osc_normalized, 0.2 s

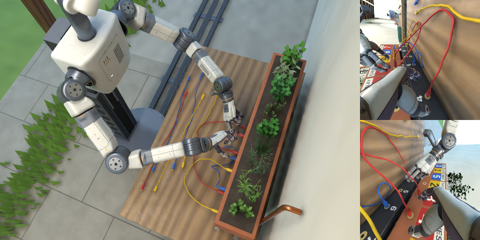R 717 -107 168, 77 1 -64, -3 100 -3, 77, tips 15 1 124, 24 91 125, 6 95 125, -10 40 66, -21 40 59. L 707 68 66, 72 1 -69, 2 100 4, 76, tips 15 -4 124, 24 -94 126, 6 -96 125, -10 -40 66, -22 -39 60. Base. Camera 799 -553 1422, -26 35 -90, 91 40 -10

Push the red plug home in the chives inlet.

[-0.003, -0.002, -0.003, -0.084, -0.085, 0.026, -0.14, 0.000, 0.057, -0.001, 0.000, -0.060, -0.001, 0.000, -0.057, 0.000, 0.000, 0.000, 0.000, 0.000, 0.000, 0.000, -0.003, -0.003, -0.002, 0.110, -0.086, -0.037, -0.18, 0.001, -0.068, 0.003, 0.000, 0.055, 0.001, 0.000, 0.056, 0.000, 0.000, 0.000, 0.000, 0.000, 0.000, 0.000, 0.000, 0.000, 0.000]
